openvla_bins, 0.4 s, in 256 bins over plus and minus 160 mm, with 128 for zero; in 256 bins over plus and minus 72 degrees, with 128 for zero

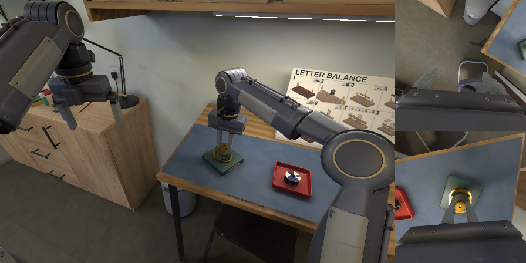R 93 45 623, 0 80 60, -90 -26 36, 25. L -260 -20 467, 0 80 60, 100 -2 2, 110. Base. Camera 499, 0 -80 -60

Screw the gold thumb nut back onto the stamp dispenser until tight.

128 128 128 128 196 179 45 128 128 128 128 128 128 255 128 128 128
